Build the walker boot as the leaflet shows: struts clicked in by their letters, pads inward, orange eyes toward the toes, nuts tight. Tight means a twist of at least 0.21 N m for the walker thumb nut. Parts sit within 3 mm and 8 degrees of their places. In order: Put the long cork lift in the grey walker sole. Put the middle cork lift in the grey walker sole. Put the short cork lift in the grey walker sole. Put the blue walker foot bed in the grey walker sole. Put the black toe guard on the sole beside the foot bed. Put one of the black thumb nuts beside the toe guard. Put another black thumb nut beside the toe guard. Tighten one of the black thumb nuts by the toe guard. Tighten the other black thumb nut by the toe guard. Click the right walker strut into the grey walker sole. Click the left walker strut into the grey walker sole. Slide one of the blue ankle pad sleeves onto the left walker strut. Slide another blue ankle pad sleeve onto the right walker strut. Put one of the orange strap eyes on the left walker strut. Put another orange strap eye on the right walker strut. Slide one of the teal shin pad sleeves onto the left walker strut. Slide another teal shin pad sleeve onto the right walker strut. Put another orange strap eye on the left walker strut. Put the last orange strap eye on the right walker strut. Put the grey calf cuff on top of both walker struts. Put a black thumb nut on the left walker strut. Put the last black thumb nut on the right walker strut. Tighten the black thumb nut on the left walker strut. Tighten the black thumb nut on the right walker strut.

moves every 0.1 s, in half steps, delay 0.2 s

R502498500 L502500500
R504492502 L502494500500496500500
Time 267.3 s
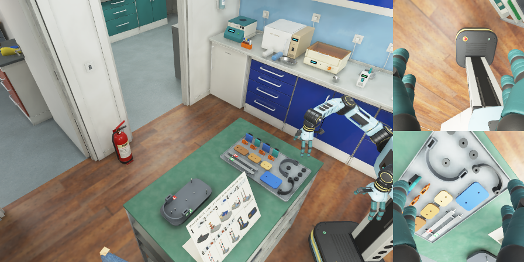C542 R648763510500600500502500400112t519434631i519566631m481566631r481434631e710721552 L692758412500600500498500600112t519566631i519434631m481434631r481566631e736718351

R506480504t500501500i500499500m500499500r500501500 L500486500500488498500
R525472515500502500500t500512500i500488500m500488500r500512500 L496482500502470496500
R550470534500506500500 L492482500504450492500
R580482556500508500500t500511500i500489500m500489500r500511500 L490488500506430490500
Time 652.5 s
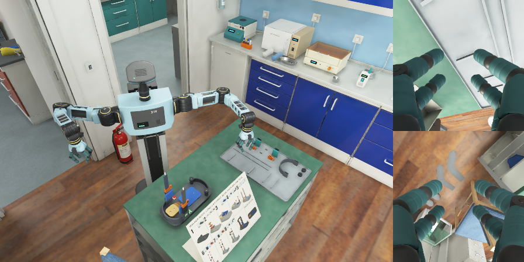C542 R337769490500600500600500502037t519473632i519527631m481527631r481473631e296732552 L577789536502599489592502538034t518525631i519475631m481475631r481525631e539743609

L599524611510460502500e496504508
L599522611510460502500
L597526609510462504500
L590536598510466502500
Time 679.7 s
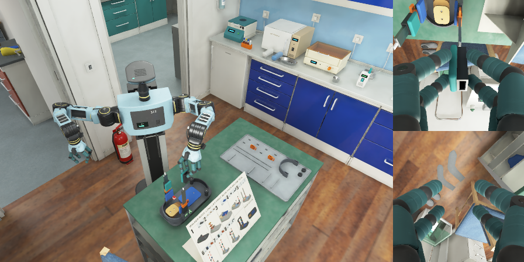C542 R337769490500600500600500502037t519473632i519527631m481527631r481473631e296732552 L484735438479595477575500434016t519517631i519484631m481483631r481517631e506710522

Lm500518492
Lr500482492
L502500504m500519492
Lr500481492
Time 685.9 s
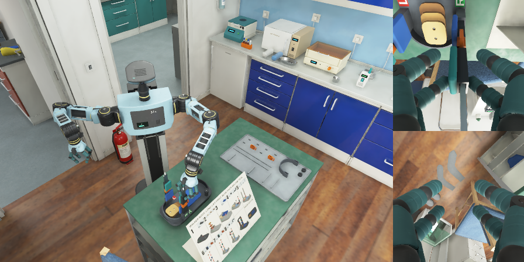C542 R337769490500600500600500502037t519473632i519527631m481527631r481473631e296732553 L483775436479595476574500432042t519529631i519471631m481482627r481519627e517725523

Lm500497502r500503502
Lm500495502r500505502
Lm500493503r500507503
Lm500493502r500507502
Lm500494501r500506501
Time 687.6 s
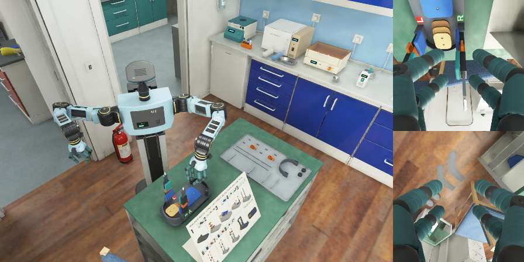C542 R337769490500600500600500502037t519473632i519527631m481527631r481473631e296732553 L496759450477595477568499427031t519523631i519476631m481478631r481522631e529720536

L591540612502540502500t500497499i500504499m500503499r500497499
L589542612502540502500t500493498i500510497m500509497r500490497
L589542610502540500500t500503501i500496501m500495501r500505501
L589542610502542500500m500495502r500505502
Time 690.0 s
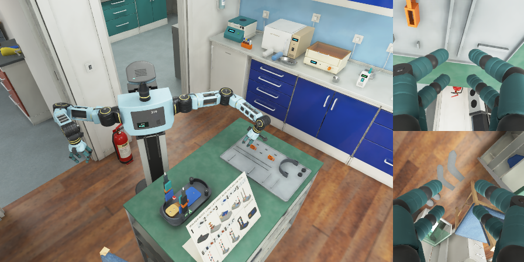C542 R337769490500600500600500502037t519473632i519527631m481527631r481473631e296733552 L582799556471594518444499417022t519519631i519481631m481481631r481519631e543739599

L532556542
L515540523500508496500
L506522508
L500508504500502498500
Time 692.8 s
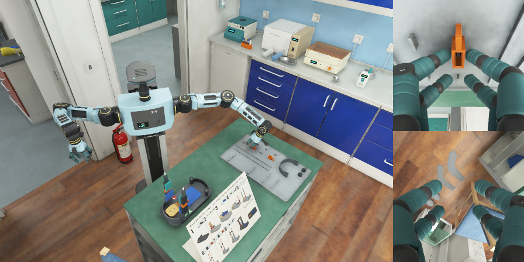C542 R337769490500600500600500502037t519473632i519527631m481527631r481473631e296733552 L592819569475594524431500428015t519515631i519484631m481485631r481515631e544740594

Lt500501500i500499500m500505500r500494500
Lm500505500r500494500
L500500500m500505500
Lt500495498i500506498m500504498r500496498
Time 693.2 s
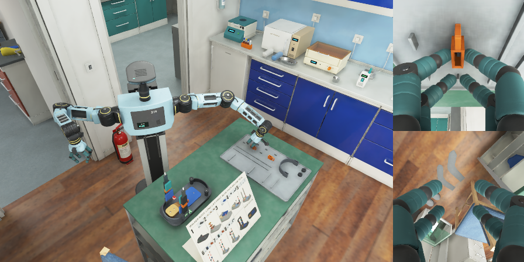C542 R337769490500600500600500502037t519473632i519527631m481527631r481473631e296733552 L592819569475594523431500428012t519513632i519485632m481490631r481509631e544740594

Lt500491497i500512496m500509495r500491495
Lt500488495i500517493m500513492r500486492
L498496502t500490496m500513493
L498488502
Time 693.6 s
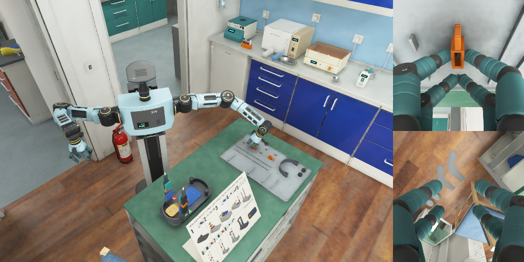C542 R337769490500600500600500502037t519473632i519527631m481527631r481473631e296733552 L592819569475594523431500428010t519512631i519486631m481493631r481506631e544740594

L498476502
L498458502
L498444502
L498444500
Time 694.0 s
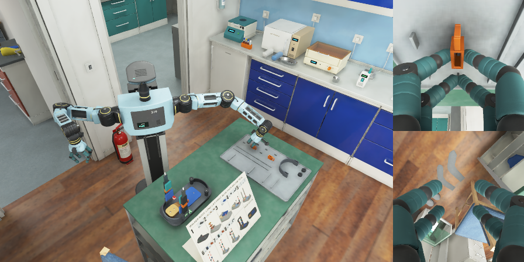C542 R337769490500600500600500502037t519473632i519527631m481527631r481473631e296733552 L592818569475594523431500428009t519511630i519486631m481494630r481505630e544740594

L498454502
L498472500
hold
hold
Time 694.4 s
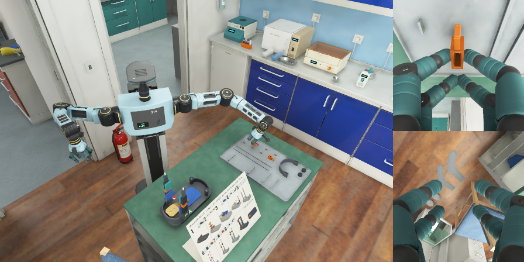C542 R337769490500600500600500502037t519473632i519527631m481527631r481473631e296733552 L592809569476594523431500428009t519511630i519486631m481494630r481505630e543739597

hold
L496486500
L492472496500498500500
L477452483500492500500
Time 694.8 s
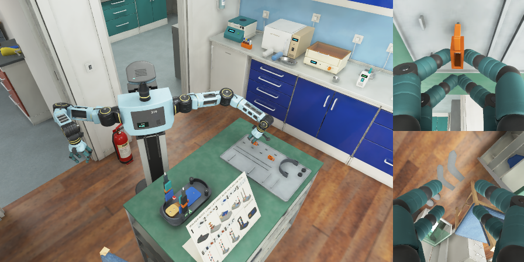C542 R337769490500600500600500502037t519473632i519527631m481527631r481473631e296733552 L592808569475594523431500428009t519511630i519486631m481494630r481505630e543739598

L458438466500486500500
L432434445500478500500
L415438430500472500500
L402444421502468500500
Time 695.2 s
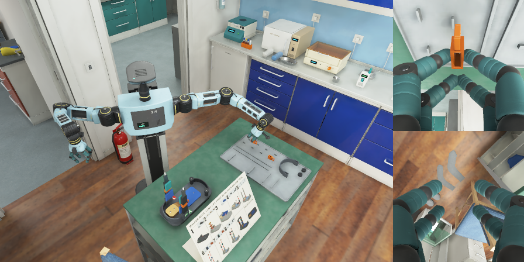C542 R337769490500600500600500502037t519473632i519527631m481527631r481473631e296733552 L588800566475594522434500425009t519511630i519486631m481494630r481505630e542738601

L398448417502466502500e500502508
L396450415500466502500e502504500
L396452413500466502500e504504492
L396452413500466502500e505500486
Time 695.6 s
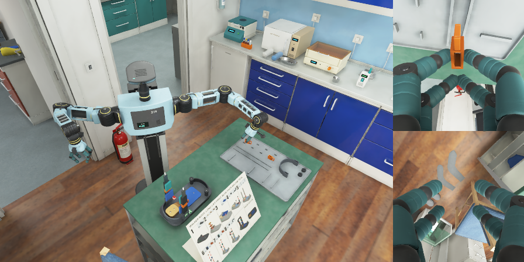C542 R337769490500600500600500502037t519473632i519527631m481527631r481473631e296733552 L573791553472594518448501415009t519511630i519486631m481494630r481505630e541737603

L396452413500466502500e507498478
L394452415500466502500e509498472
L394452415500466502500
L394452415500466502500
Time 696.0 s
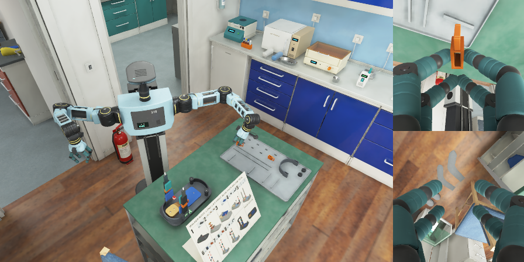C542 R337769490500600500600500502037t519473632i519527631m481527631r481473631e296733552 L558785540470594514463502407009t519511630i519486631m481494630r481505630e542737601

L396452413500464502500
L396450413498464502500
L396450413498466502500
L394452415498466504500
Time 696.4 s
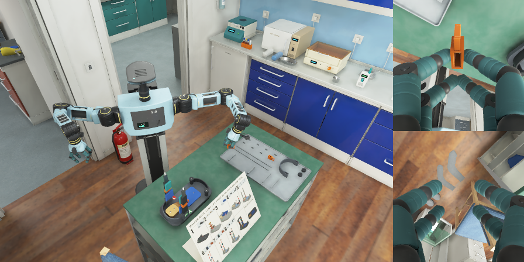C542 R337769490500600500600500502037t519473632i519527631m481527631r481473631e296733552 L539776524468595507484502401009t519511630i519486631m481494630r481505630e545737593

L394452415500466502500
L394452415500466502500e504482422
L394452415500466502500e500476414
L396450415498466502500e494470412
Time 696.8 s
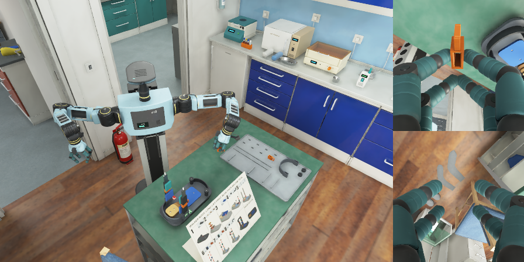C542 R337769490500600500600500502037t519473632i519527631m481527631r481473631e296733552 L523768509467595501503502400009t519511630i519486631m481494630r481505630e546735581

L394452415498466502500
L394450415498466502500
L394452415500464502500
L396450415500464502500
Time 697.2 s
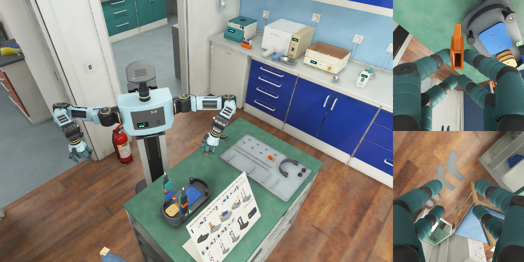C542 R337769490500600500600500502037t519473632i519527631m481527631r481473631e296733552 L508761497468595495519502402009t519511630i519486631m481494630r481505630e545731570

L394452415498466502500
L394452415498466502500
L394452415498466502500
L394452415498466502500
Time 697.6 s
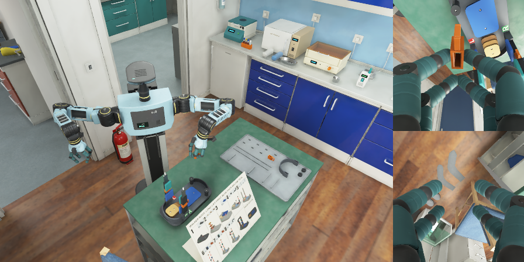C542 R337769490500600500600500502037t519473632i519527631m481527631r481473631e296733552 L492753482469595490538502407009t519511630i519486631m481494630r481505630e541726553

L396450415498466502500
L396452415498466500500e410450418
L396454415498466500500
L402472421498466500500
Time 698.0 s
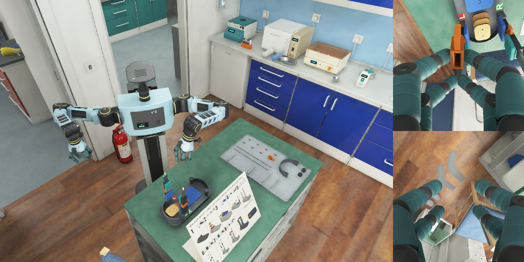C542 R337769490500600500600500502037t519473632i519527631m481527631r481473631e296733552 L475746468471595484554503416009t519511630i519486631m481494630r481505630e530719537

L413492432498470502500
L440512453498478502500
L467524472
L488522489
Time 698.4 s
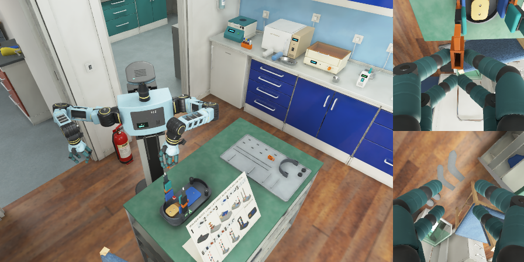C542 R337769490500600500600500502037t519473632i519527631m481527631r481473631e296733552 L459740454475595480569503427009t519511630i519486631m481494630r481505630e514713525

hold
hold
L500500504498500500500
hold
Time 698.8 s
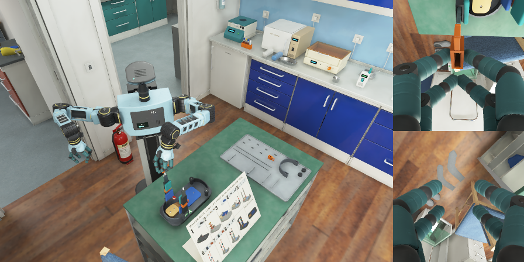C542 R337769490500600500600500502037t519473632i519527631m481527631r481473631e296733552 L455744450476594478572503431009t519511630i519486631m481494630r481505630e511714523

hold
Lt500492497i500517493
hold
hold
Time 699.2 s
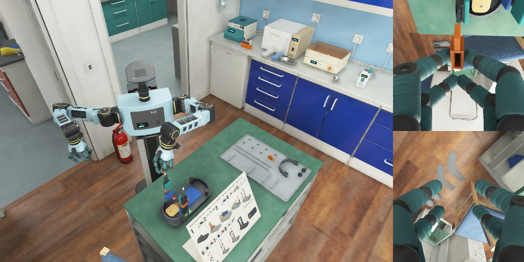C542 R337769490500600500600500502037t519473632i519527631m481527631r481473631e296733552 L454744451476594477572502431009t519511630i519486631m481494630r481505630e511714523

L504500504
hold
L506500504
L504498504
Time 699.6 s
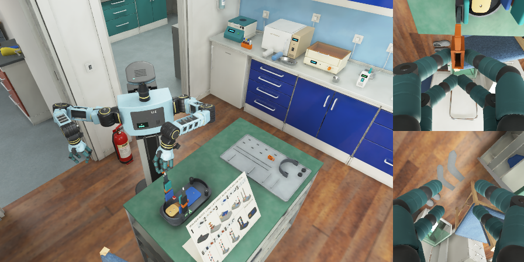C542 R337769490500600500600500502037t519473632i519527631m481527631r481473631e296733552 L455744451476594477572502431009t519512631i519487631m481494630r481505630e511714523

hold
hold
L502504504
L502512506
L502518506
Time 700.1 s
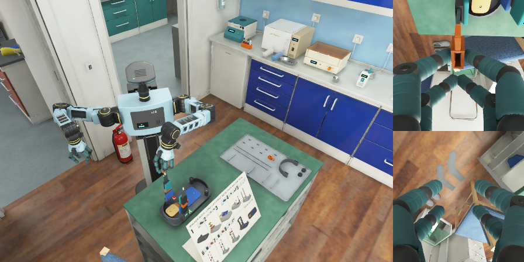C542 R337769490500600500600500502037t519473632i519527631m481527631r481473631e296733552 L455744451476594477572502431009t519512631i519487631m481494630r481505630e511714523

L502520504
L502522504
L502524502
L502526504
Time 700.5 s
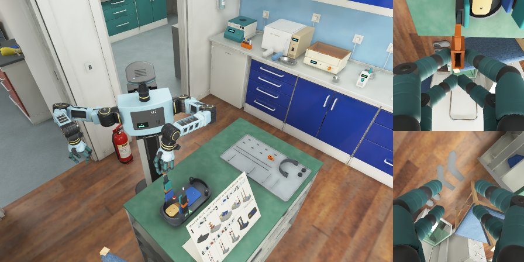C542 R337769490500600500600500502037t519473632i519527631m481527631r481473631e296733552 L455747451476594477572502431009t519512631i519487631m481494630r481505630e512715523

L502528504
L502526504
L502522502
L502514502
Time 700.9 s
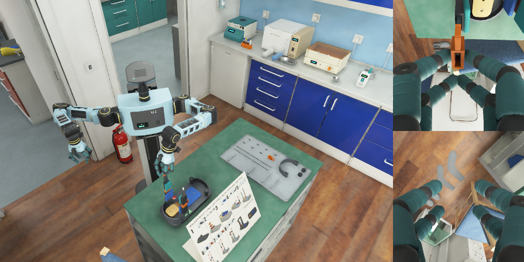C542 R337769490500600500600500502037t519473632i519527631m481527631r481473631e296733552 L455752451476594477572502431009t519512631i519487631m481494630r481505630e514717523

hold
hold
hold
L502510504t500489495i500520490m500516491r500484491
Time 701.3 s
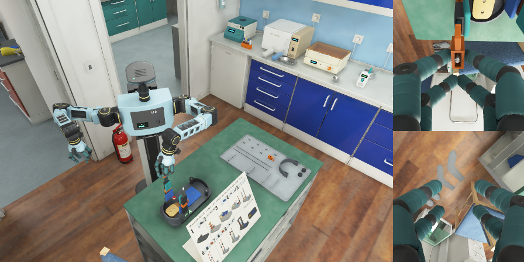C542 R337769490500600500600500502037t519473632i519527631m481527631r481473631e296733552 L455754451476594477572502431009t519512631i519487631m481494630r481505630e514718523

L502524504t500481491i500530482m500526483r500474483
L502544504t500477487i500536476m500532477r500469476
L502556502r500469476
L502554502r500469476
L502542502t500483492i500528484m500525484r500475484
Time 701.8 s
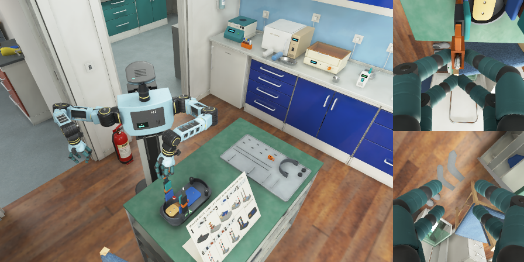C542 R337769490500600500600500502037t519473632i519527631m481527631r481473631e296733552 L455758451476594477572502431007t518511630i519487631m481494630r481504630e515720523

L502526504t500494498i500510496m500509496r500491496
Lt500501500i500499500m500499500r500501500
Lt500503500i500497500m500497500r500503500
Lt500505500i500495500m500495500r500505500
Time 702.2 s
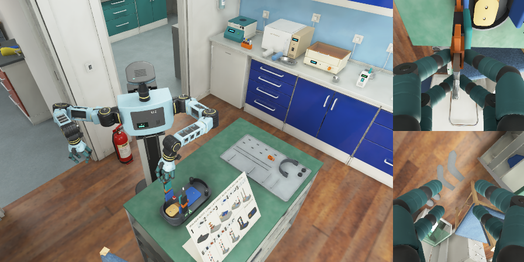C542 R337769490500600500600500502037t519473632i519527631m481527631r481473631e296733552 L455765451476594477572502431009t519511631i519486631m481494630r481505630e516723523

Lt500509500i500492500m500489500r500512500
Lr500512500
Lt500504500i500498500m500491500
Lr500506500
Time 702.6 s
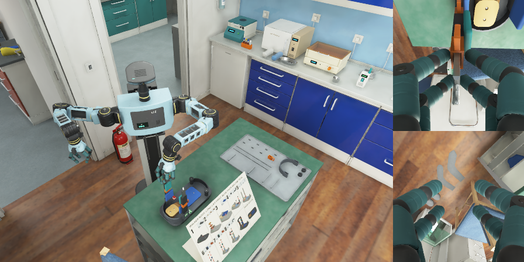C542 R337769490500600500600500502037t519473632i519527631m481527631r481473631e296733552 L455765451476594477572502431018t519516631i519482631m481489630r481510630e516723523

Lm500498501
Lm500499501
hold
hold
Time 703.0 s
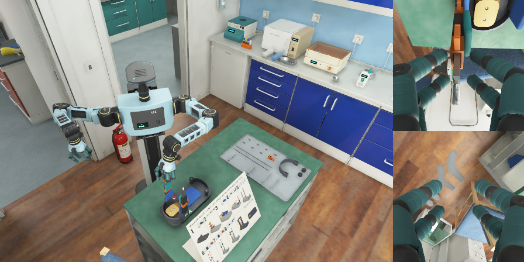C542 R337769490500600500600500502037t519473632i519527631m481527631r481473631e296733552 L455765451476594477572502431025t519521631i519480631m481480631r481520631e516723523

L502486502
L502470502
L504438504500498498500
L514416511500496498500i500501500m500502499
L541412526500488498500t500497499i500506498m500507498r500495499
L572430545500480498500t500501500i500501500m500501500r500501500
